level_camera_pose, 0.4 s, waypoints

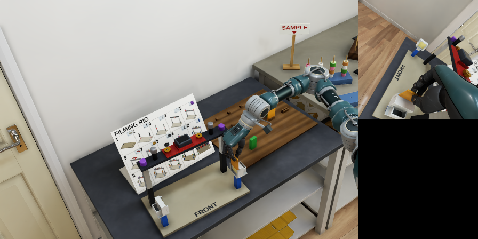R 97 1118 1088, -3 100 -3, -92 -4 -40, 0, tips 15 38 124, 24 52 125, 6 54 125, -10 42 56, -22 42 51. Base. Camera 2085, -7 64 77, 99 11 0
R524779522497600497408496460000t500500500i500500500m500500500r500500500l500500500 B500500500

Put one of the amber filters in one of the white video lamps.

R525782522495600500408495460000t501510496i498494498m500495498r500500501l501499501
